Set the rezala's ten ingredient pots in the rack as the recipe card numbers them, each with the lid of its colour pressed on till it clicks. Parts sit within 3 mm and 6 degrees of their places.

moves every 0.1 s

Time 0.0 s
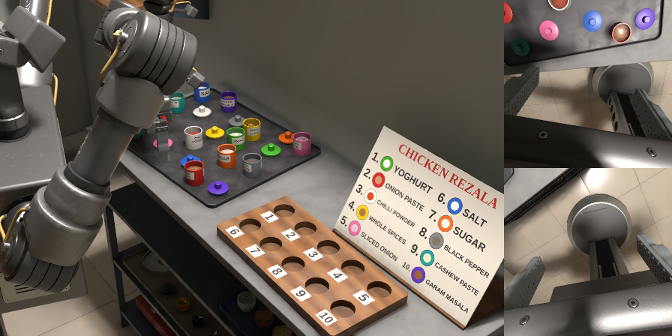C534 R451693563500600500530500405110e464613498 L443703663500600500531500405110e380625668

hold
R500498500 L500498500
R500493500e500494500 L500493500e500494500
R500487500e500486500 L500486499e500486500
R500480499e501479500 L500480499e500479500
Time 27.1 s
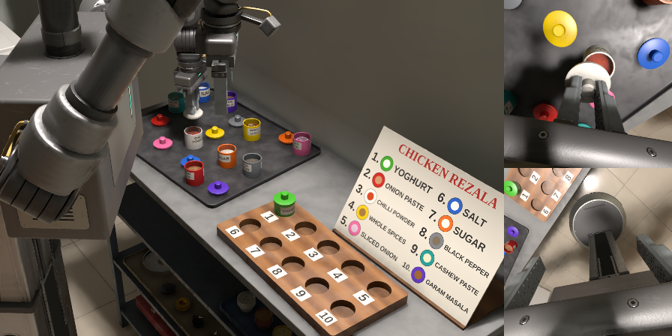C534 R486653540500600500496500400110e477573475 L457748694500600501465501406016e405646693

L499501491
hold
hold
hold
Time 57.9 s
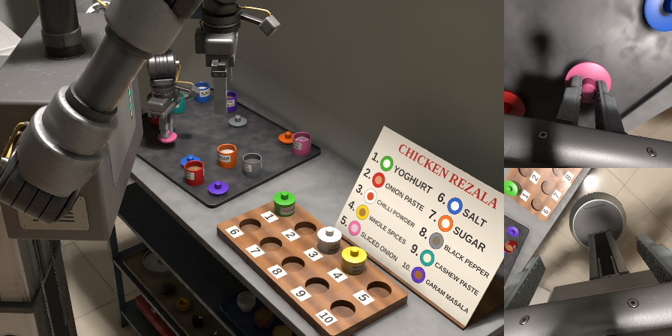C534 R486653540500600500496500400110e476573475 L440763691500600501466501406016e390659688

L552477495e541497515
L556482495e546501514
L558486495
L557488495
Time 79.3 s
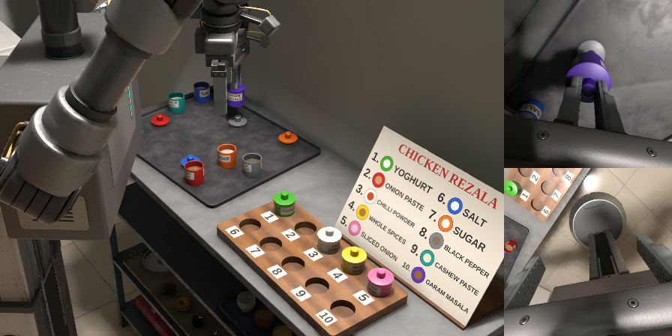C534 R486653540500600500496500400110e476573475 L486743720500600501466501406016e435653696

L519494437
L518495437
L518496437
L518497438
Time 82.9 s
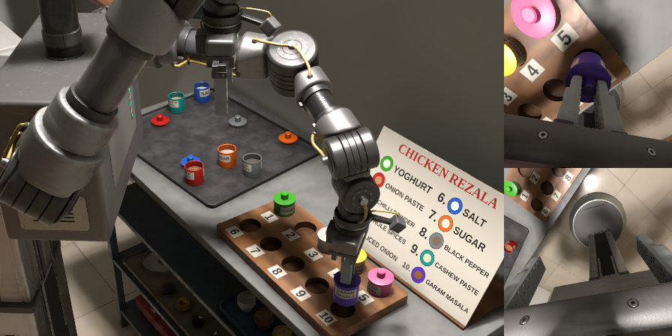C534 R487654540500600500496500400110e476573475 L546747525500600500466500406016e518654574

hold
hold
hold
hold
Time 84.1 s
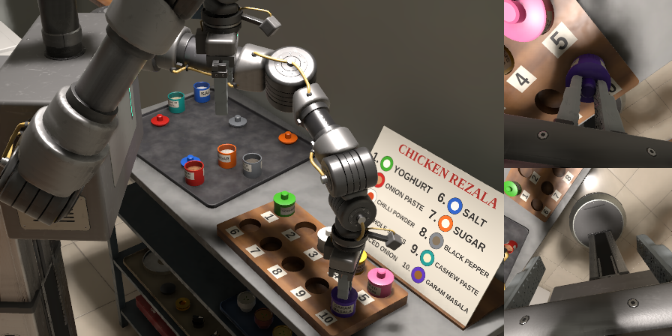C534 R487654540500600500496500400110e476573475 L545757525500600500466500406016e517662573

L500503500
L500501500
hold
hold
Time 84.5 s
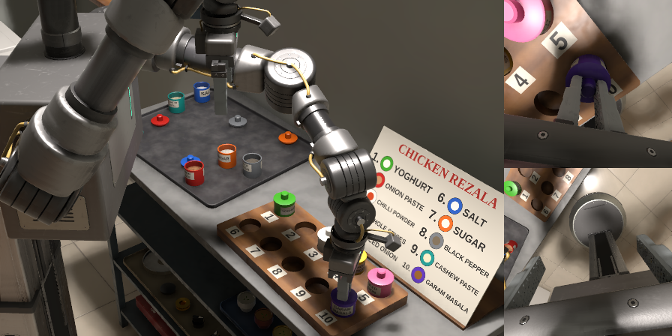C534 R486653540500600500496500400110e476573475 L545758525500600500466500406016e517662573

L500501500500500500518
hold
hold
hold
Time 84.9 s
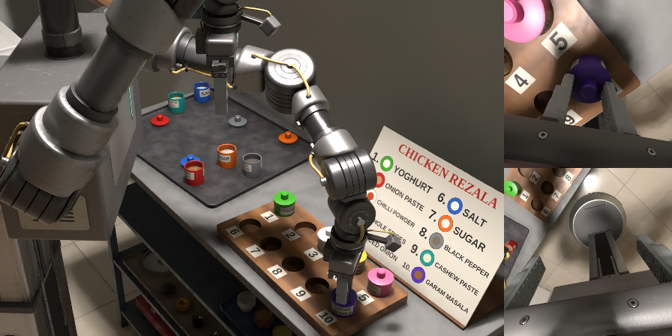C534 R487654540500600500496500400110e476573475 L545758525500600500466500406034e517662572

hold
hold
L500487500
L500475500
L501477500
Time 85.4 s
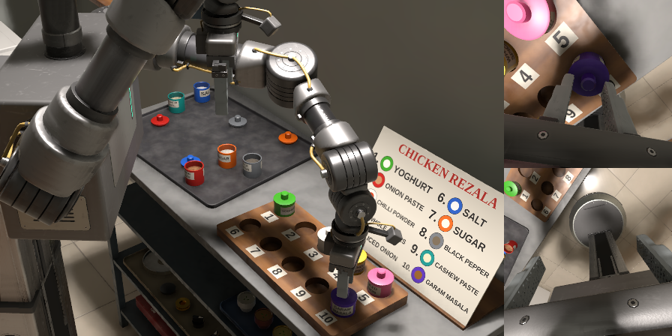C534 R487654540500600500496500400110e476573475 L545752525501600500466500406034e518660574

L499489500
L499498500500500501500
L500500500
hold
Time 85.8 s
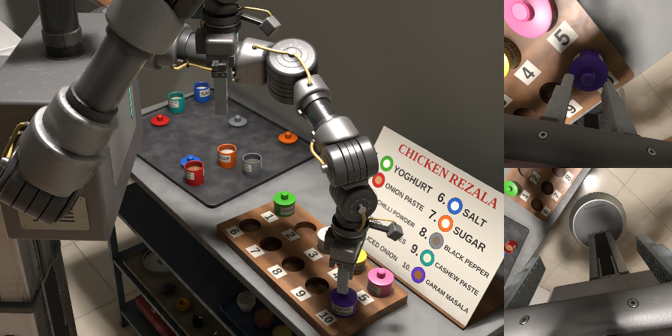C534 R487654540500600500496500400110e476573475 L545751525500600500466500406034e518658574

hold
hold
hold
B500500493
B500500481
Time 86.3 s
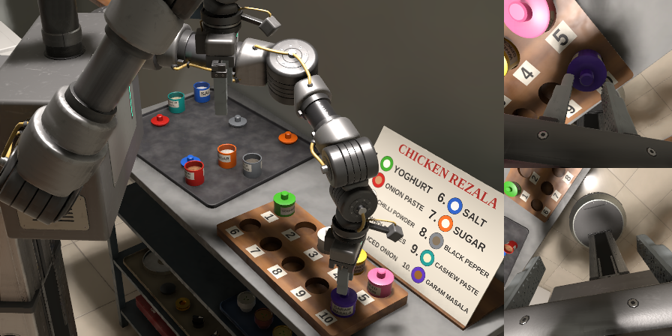C534 R487654539500600500495500400110e476573475 L545751524500600500465500406034e518658573

L500500499 B500500465
B500500452
L499500497 B500500441
R499500497 B500500434
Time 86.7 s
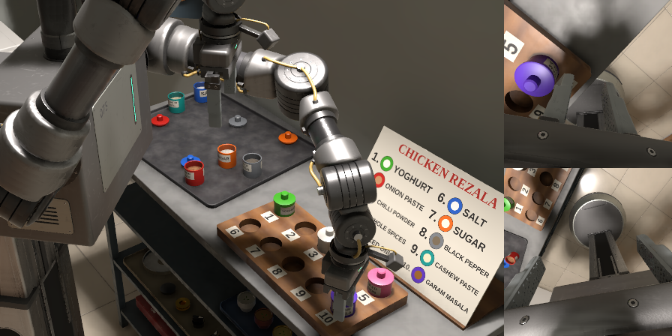C534 R486654527500600500480500402110e468573467 L541751503500600500451500413034e522658559

B500500428
L500499500 B499500426
B499500425
B499500427
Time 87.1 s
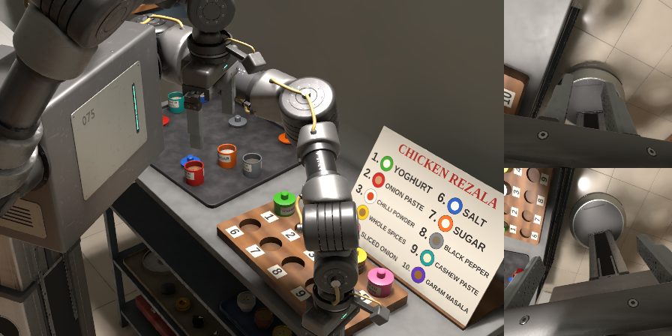C534 R482654510500600500459500409110e451573455 L531751475500600500434500425034e524658533

B499500432
B499500441
B499500451
B499500464
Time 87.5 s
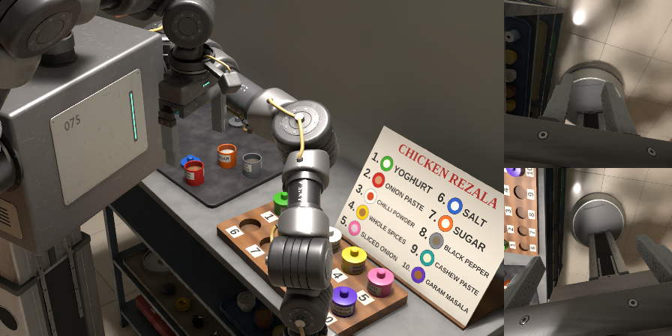C534 R477654498500600500445500417110e436573448 L519751455500600500422500437034e521658512

R501500502 B499500478
L501500502 B498500492
R501500502 B490499508
L501500502 B476499525
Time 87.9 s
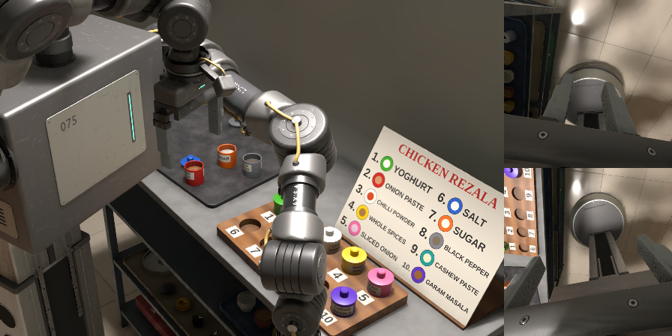C534 R476654499500600501445500416110e433573449 L518752457500600501423500437034e520658511

R499499505 B462498536
L496496506 B451498543
B443498552
R495498502 L497497502 B440498556
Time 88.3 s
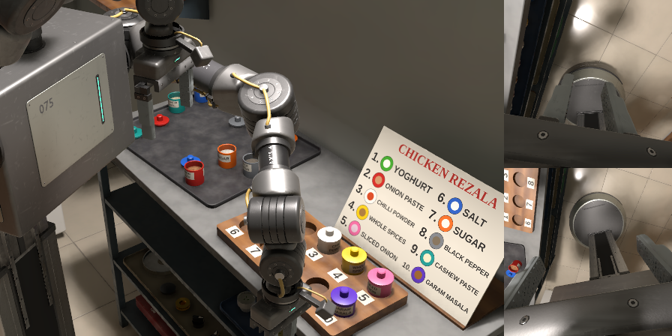C534 R461653522500600500459500409110e429573463 L510751487500600500433500426034e506658537

B443498556
B450498551
B461499540
L502502498 B474500525
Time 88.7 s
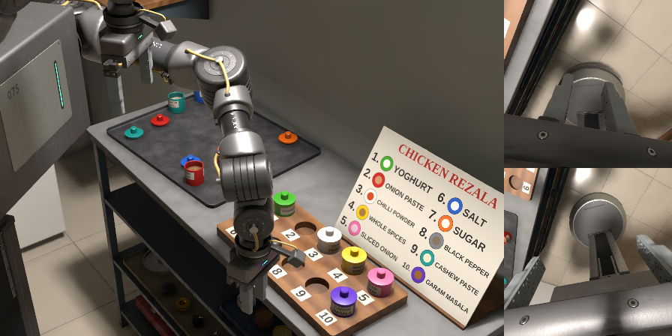C534 R445653541500600500473500404110e421573479 L499751512500600500445500417034e486658564

R502501497 B489500508
L502502495
hold
hold
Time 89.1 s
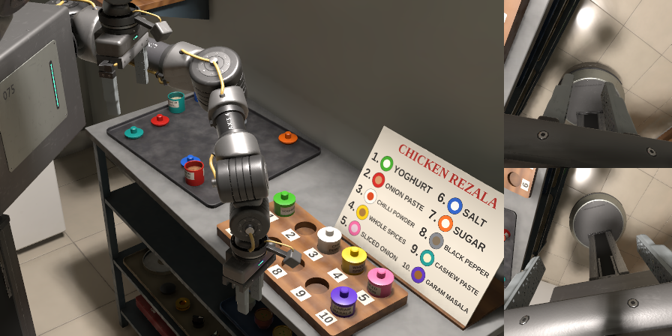C534 R445654539500600500473500404110e419573480 L498752511500600500445500417034e483658565

hold
L497498503
hold
hold
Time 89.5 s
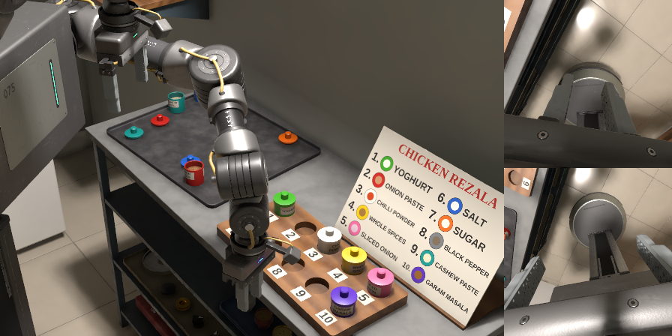C534 R444653541500600500473500404110e420573480 L497751513500600500445500417034e483658566

hold
hold
hold
L494499516
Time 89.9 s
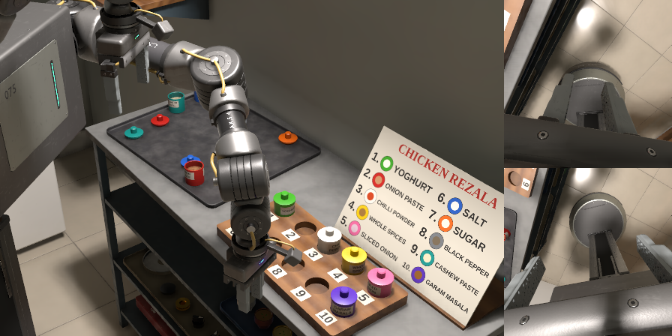C534 R445654540500600500473500404110e420573480 L498751512500600500445500417034e483658566

L489500531
L485501547
L483502555
L481501560e520498557
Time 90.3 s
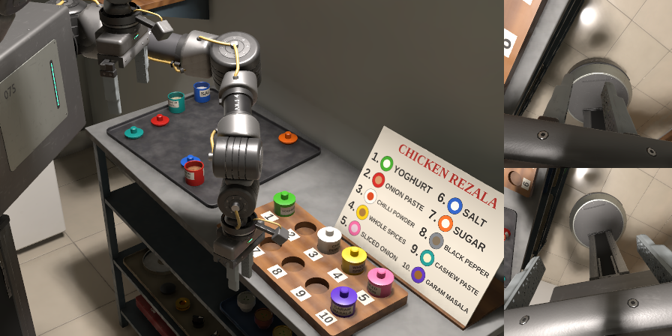C534 R445654540500600500473500404110e420573480 L492752530500600500445500416034e490658583

Re500500500 L480501561e515497556
L479501560
L479501559
L480502560
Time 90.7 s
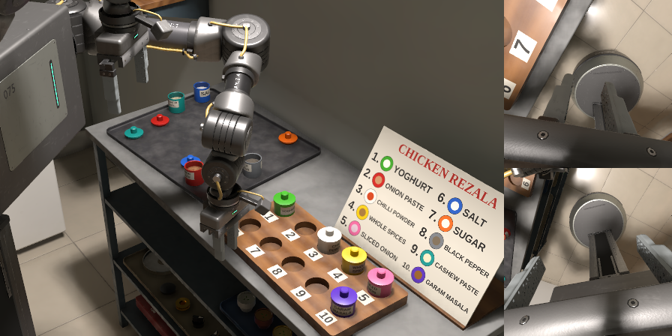C534 R444654540500600500473500404110e420573480 L484752553500600500445500417034e495658604

L481501561
L480501561e499498554
L479501561
L480501560
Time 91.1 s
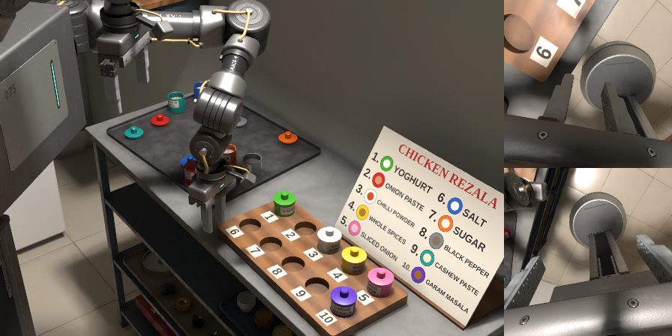C534 R444654541500600500473500404110e420573480 L476753577500600500445500417034e495658626

L480501560
L480501560
L480501559
L480502560
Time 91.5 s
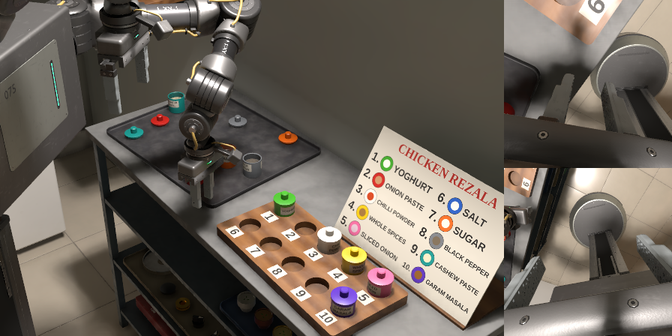C534 R444654541500600500473500404110e420573480 L468753600500600500445500417034e489659649

L480502560e468499563
L480501560
L480500560
L480501560
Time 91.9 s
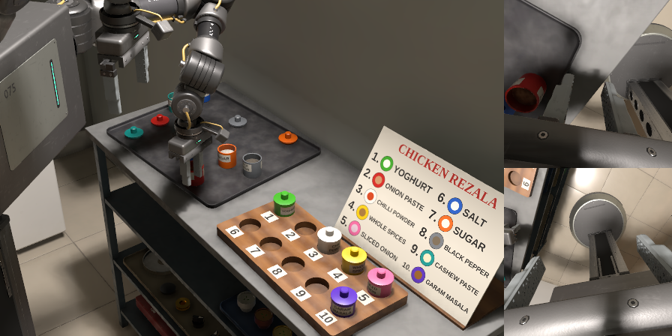C534 R444654540500600500473500404110e420573480 L461753623500600500445500417034e474659674

L480501560
L480501560
L480501560
L480501560
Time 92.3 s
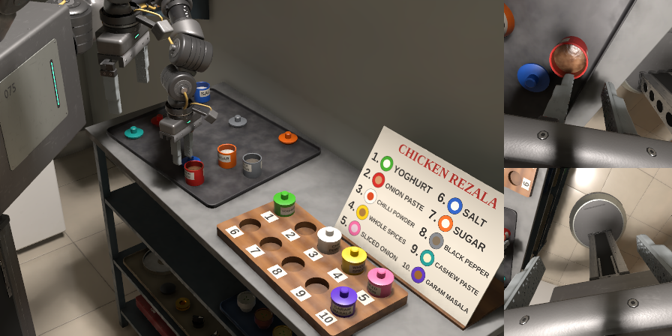C534 R444654541500600500473500404110e420573480 L453754646500600500445500417034e446657697

L481501560
L480501561e416492525
L480501560e420495517
L480501559e426498509
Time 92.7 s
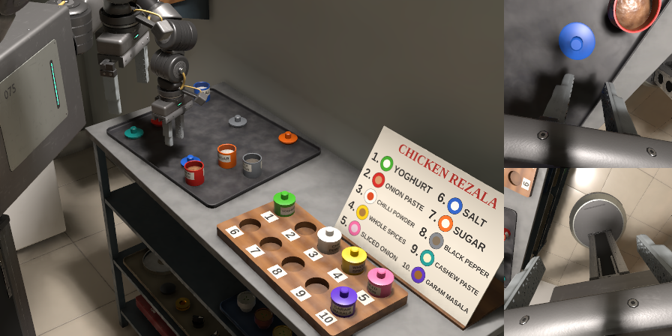C534 R444654541500600500473500404110e420573480 L445755670500600500445500416034e414654708

L480501559
L480501560
L480501560
L481501560e462494497
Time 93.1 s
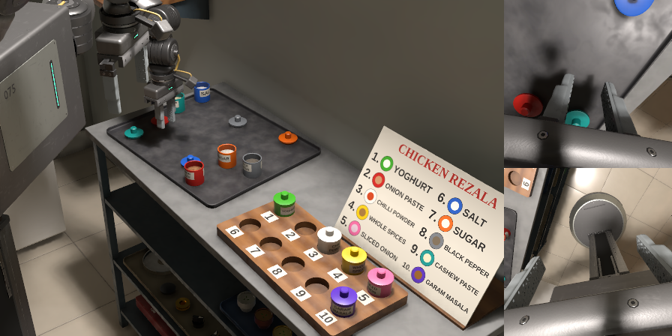C534 R444654541500600500473500404110e420573480 L437755693500600500445499416034e391652708

L481501560e471497496
L481501560e476497497
L481501558
L483501550
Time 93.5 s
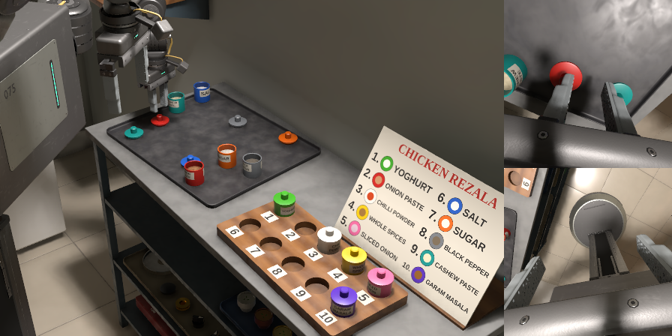C534 R444654541500600500473500404110e420573480 L430756715500600499445499417034e382650707

L488500538
L493500521
L497500508
hold
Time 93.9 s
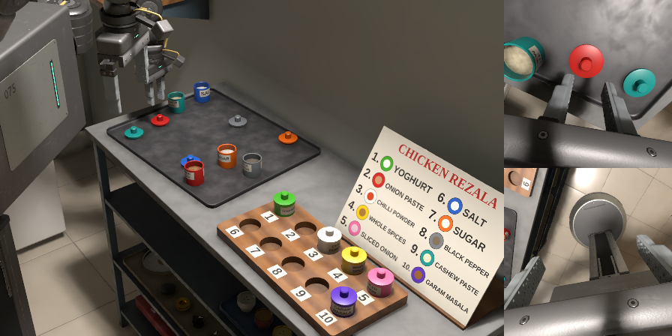C534 R444654541500600500473500404110e420573480 L427756723500600500445500417034e381649707

hold
hold
L503516500
L506531500
L506535500
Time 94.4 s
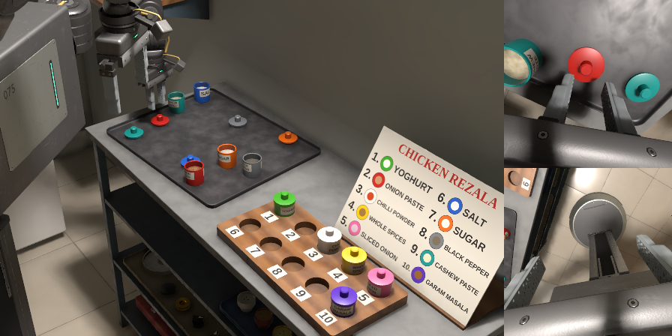C534 R444654540500600500473500404110e420573480 L428761723500600500445500416034e384652707

L504528500e511517501
L501519500
L500512499
hold
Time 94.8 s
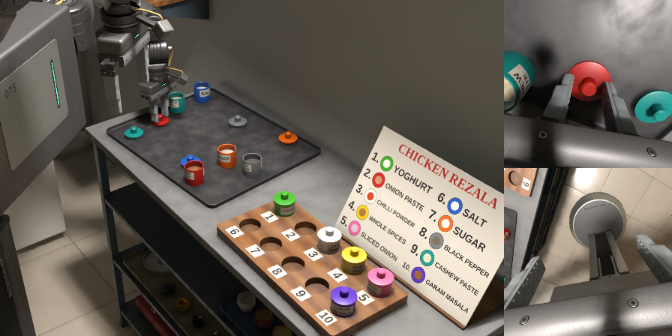C534 R444654541500600500473500404110e420573480 L429770723499600500445500416034e388657708

hold
L500500500
hold
hold
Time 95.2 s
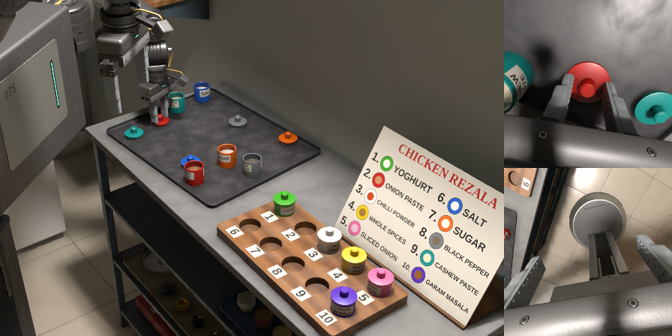C534 R444654541500600500473500404110e420573480 L429771723500600500445500417034e388657708

L500499500500500500466
hold
hold
hold
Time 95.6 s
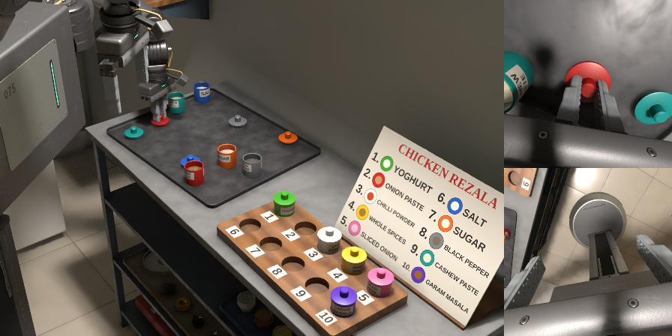C534 R444654541500600500473500404110e420573480 L429770723500600500445500417016e388657708

hold
hold
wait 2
L503487493
L506475484
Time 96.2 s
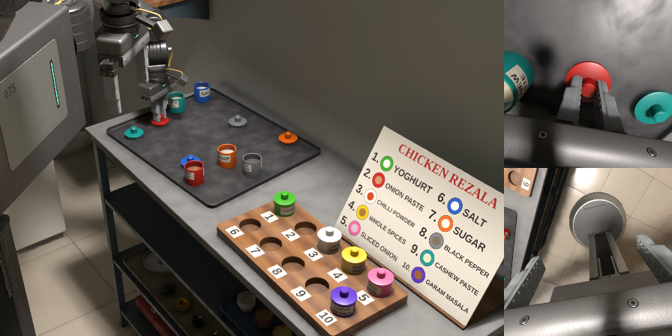C534 R444654541500600500473500404110e420573480 L429769722500600500445500416016e388657708

L512468468
L517470455
L521475447e505496501
L523481444e513501502
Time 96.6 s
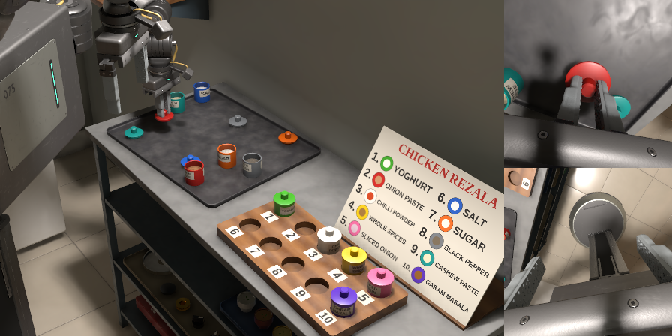C534 R444654540500600500473500404110e420573480 L435758707500600501445500417016e386652707

L524486443
L524488442
L524490441
L524491441
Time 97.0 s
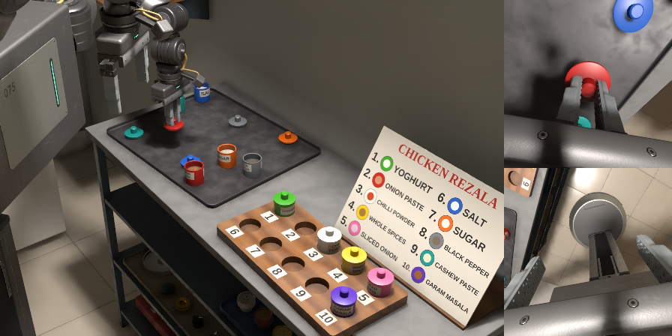C534 R444654541500600500473500404110e420573480 L445753685500600501445500417016e398653709

L523492441e554506498
L523493442
L524494442
L523495443
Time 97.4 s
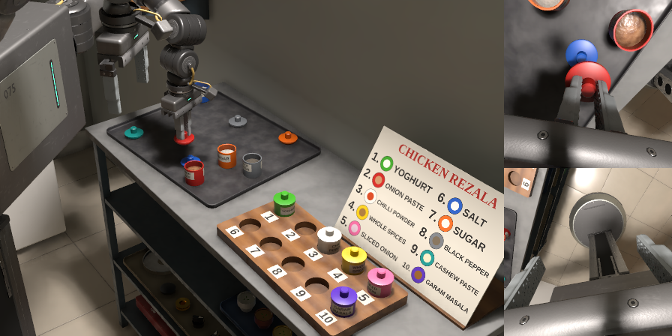C534 R444654541500600500473500404110e420573480 L454750663500600501445500417016e422654706

L519496451
L515496462
L508497478
hold
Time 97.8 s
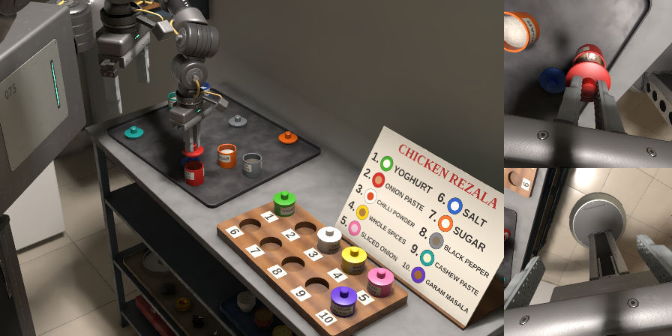C534 R445654540500600500473500404110e420573480 L460749648500600500445500417016e442655699

L500500499
hold
hold
hold
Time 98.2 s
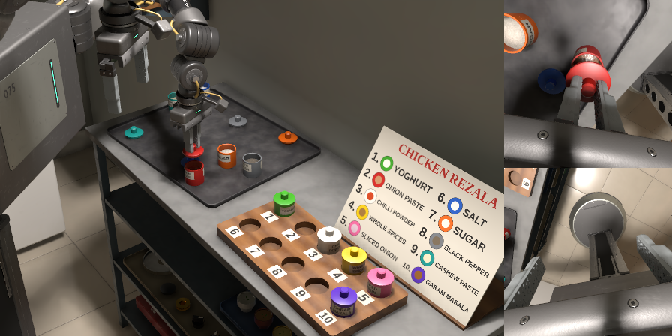C534 R444654541500600500473500404110e420573480 L460749647500600500445500417016e442655699

L500514501
L500527502
L499529502
L500521501
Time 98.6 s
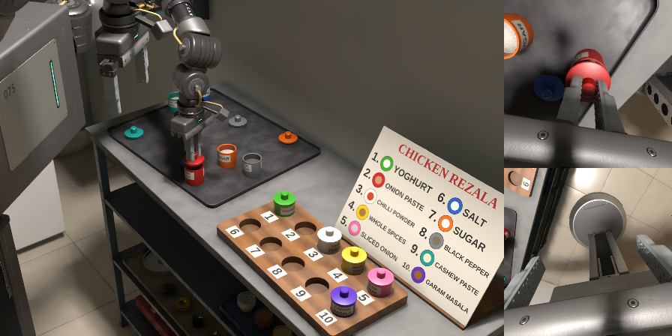C534 R444654540500600500473500404110e420573480 L460756648499600500445500417016e444657698

L500515500
L499513499
L500512500
L500515500
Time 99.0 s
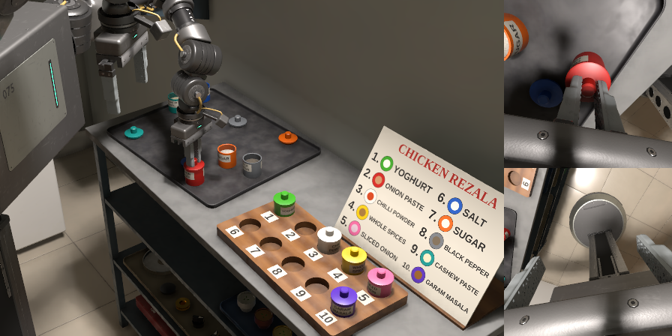C534 R444653540500600500473500404110e420573480 L460760648500600501445501417016e445658697

L500516501
L500514501
L500505501
L500496501
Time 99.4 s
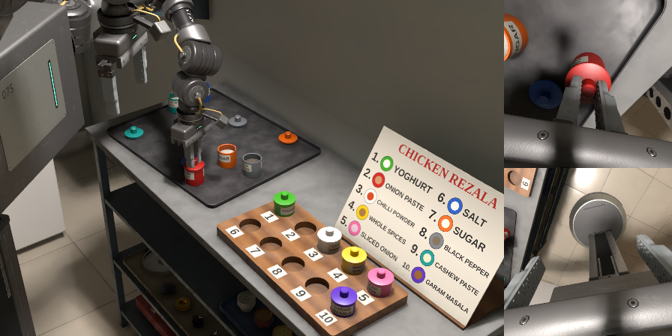C534 R444654540500600500473500404110e420573480 L460760648500600500445500417016e445658698

L500484500
L500473500
L499477499
L499488499
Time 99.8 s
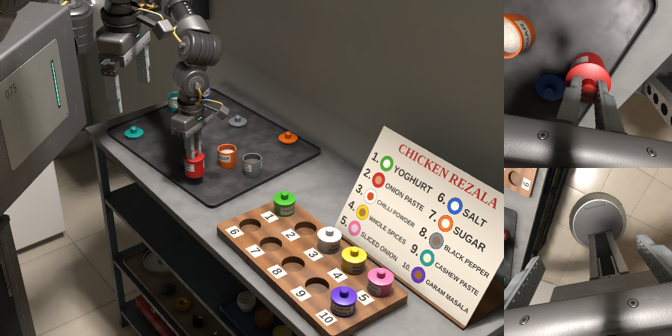C534 R444654541500600500473500404110e420573480 L460753648500600500445500417016e442656699

hold
hold
hold
hold
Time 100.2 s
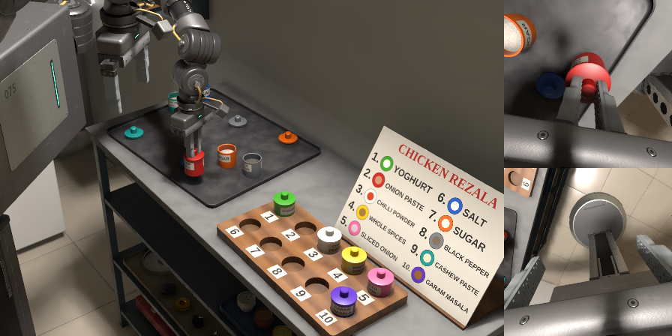C534 R445654541500600500473500404110e420573480 L461753648500600500445500417016e442656699

hold
L507489493
L516479486
L530474475e534490482
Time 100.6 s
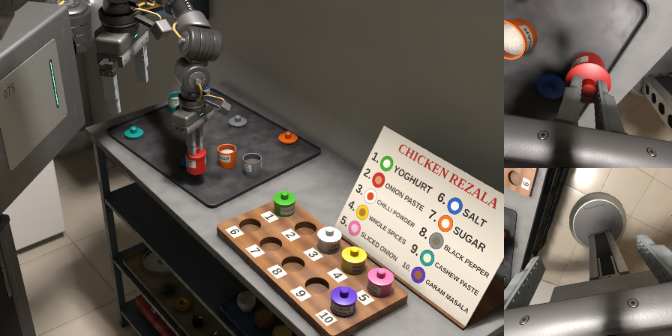C534 R444653541500600500473500404110e420573480 L463749646500600500445500417016e445656698

L539478467
L546482462
L547486459e549488462
Re501500500 L547488460e546484459
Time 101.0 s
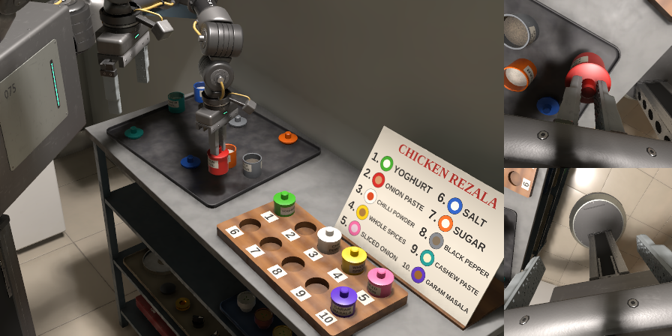C534 R445654540500600500473500404110e420573480 L479742632499600500445500417016e463651686

L547490460e541485459
L547491461500500499500e536490459
L547492460e533492458
L547493460e531491454
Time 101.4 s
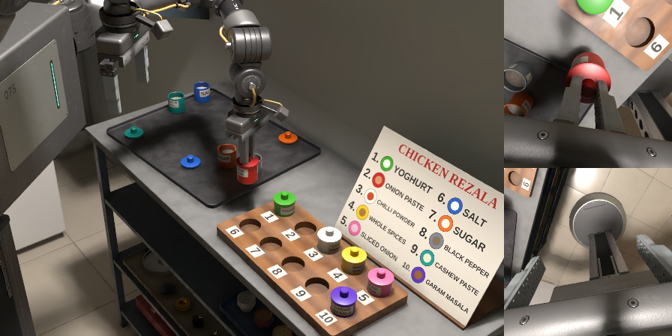C534 R444653541500600500473500404110e420573480 L497738617500600500445500416016e478647669

L547495459e529489451
L548496460e526488449
L548499461e523493448
L546506462e520501449
